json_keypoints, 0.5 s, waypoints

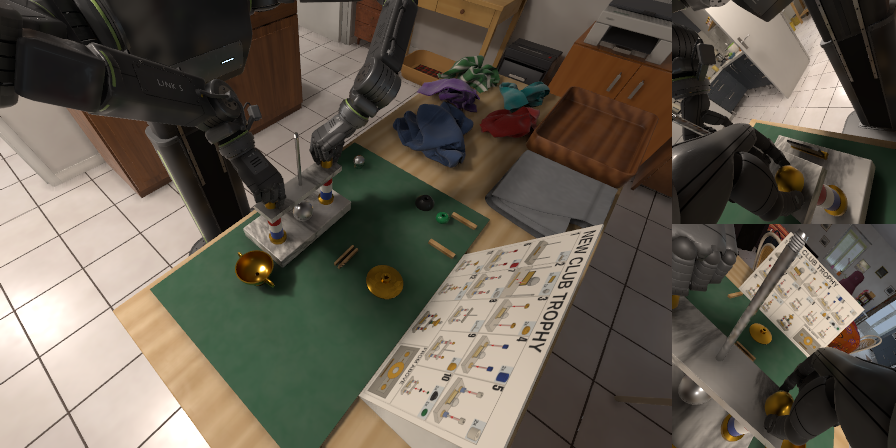R 403 -81 178, -2 0 -100, 100 5 -2, 15, tips 12 21 104, 12 58 105, 5 38 52, -9 36 47, -18 35 42. L 402 88 179, 1 1 -100, 52 85 1, 15, tips 12 -20 104, 14 -59 105, 6 -37 53, -8 -36 47, -18 -35 43. Base. Camera 777 -321 657, -39 47 -79, 74 67 3
{"right": {"points": [404.8, -80.4, 298.2, 385.5, -81.5, 178.5, 420.5, -79.7, 178.0], "thumb": [12.3, 20.7, 104.3], "index": [12.2, 58.5, 105.4], "middle": [5.3, 38.2, 52.4], "ring": [-8.7, 36.2, 47.1], "little": [-18.3, 35.1, 42.4]}, "left": {"points": [401.1, 86.7, 298.6, 411.1, 102.8, 178.8, 392.9, 73.1, 178.4], "thumb": [12.1, -20.5, 104.3], "index": [14.1, -58.5, 105.2], "middle": [5.7, -37.3, 52.9], "ring": [-8.1, -35.9, 46.9], "little": [-18.3, -34.7, 42.9]}, "base": [0.0, 0.0, 0.000]}

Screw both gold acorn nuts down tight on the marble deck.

{"right": {"points": [403.3, -84.0, 298.5, 390.2, -101.6, 178.5, 415.2, -65.8, 178.4], "thumb": [11.9, 14.6, 104.2], "index": [12.2, 63.9, 105.4], "middle": [5.3, 38.2, 57.4], "ring": [-8.7, 33.6, 53.6], "little": [-18.4, 32.7, 48.0]}, "left": {"points": [401.4, 85.9, 300.1, 393.8, 106.1, 180.1, 408.8, 66.3, 180.0], "thumb": [12.3, -15.3, 104.2], "index": [12.9, -63.9, 105.3], "middle": [5.7, -36.9, 59.8], "ring": [-8.1, -33.8, 53.5], "little": [-18.3, -32.7, 48.3]}, "base": [0.0, 0.1, 0.000]}
